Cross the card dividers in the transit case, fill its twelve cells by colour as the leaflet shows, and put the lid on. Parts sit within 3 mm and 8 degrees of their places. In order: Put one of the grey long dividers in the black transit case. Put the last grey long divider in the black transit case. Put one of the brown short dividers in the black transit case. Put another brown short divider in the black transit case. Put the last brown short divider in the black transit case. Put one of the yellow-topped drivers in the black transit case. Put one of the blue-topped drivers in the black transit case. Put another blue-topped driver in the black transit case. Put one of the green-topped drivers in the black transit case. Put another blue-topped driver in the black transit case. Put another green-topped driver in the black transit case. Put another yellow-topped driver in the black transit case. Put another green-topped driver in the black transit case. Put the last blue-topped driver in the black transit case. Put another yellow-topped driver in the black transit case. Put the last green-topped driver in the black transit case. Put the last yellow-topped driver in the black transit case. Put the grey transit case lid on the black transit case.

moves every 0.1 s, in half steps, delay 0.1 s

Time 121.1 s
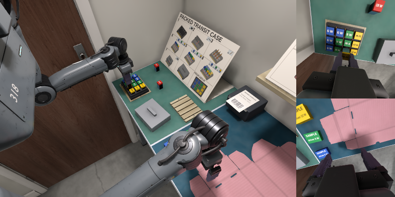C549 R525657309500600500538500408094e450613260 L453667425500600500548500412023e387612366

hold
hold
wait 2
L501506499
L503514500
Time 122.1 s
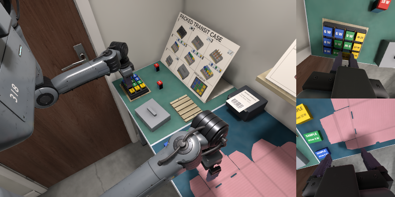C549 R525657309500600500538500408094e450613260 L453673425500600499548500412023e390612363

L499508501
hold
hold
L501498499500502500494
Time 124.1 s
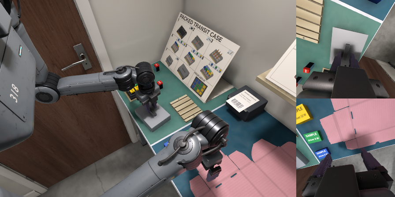C549 R525657309500600500538500408094e450613260 L483673382500600501421500439028e393613369

L500500500
hold
hold
L500506500
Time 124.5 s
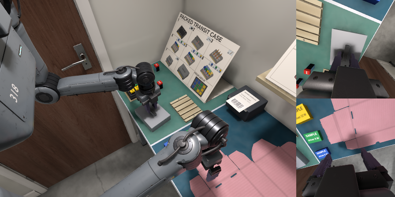C549 R525657309500600500538500408094e450613260 L483673381500600500420500440028e393613368

L500514497
L500518497
L500520500
L500516500
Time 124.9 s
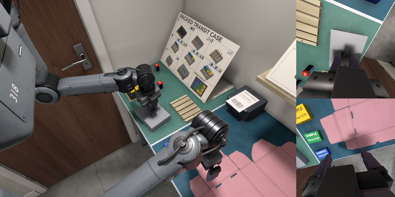C549 R525657309500600500538500408094e450613260 L483675381500600500420500440028e393613368

L500510500
hold
hold
L500500500500500500480
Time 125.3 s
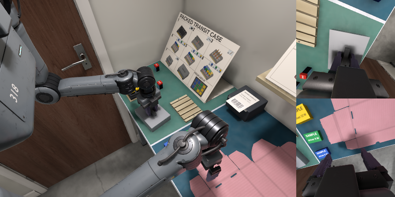C549 R525657309500600500538500408094e450613260 L483678381500600500420500440028e393613368

hold
hold
hold
hold
hold
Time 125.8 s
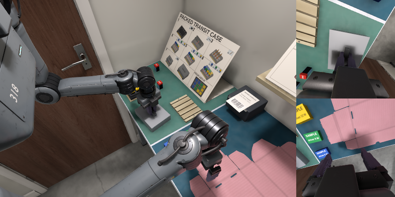C549 R525657309500600500538500408094e450613260 L483678381500600500420500440013e393613368

L500496500
L500484500
L500470500500500500504
L500450500
L497434506e498500510
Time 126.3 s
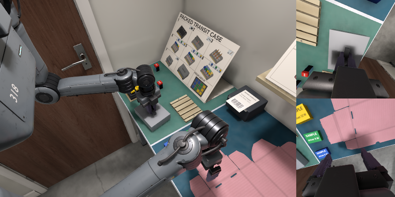C549 R525657309500600500538500408094e450613260 L483674381500600500420500440013e393613368

L488448525500502500500
L478470546499504501500
L468488565499506501500
L461496577501506501500
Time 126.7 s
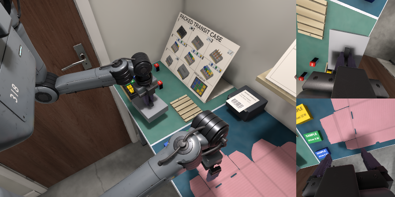C549 R525657309500600500538500408094e450613260 L480663386500600500419500441013e391613369

L457500584503506500500
L458500586500508500500
L459500584500506500500
L459500584501506501500
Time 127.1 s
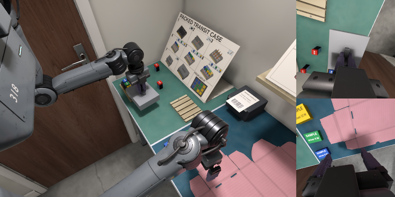C549 R525657309500600500538500408094e450613260 L471663404500600499416500446013e390612364

L458500586501506501500
L459498584501506499500
L465500573501506499500
L471502559501504501500
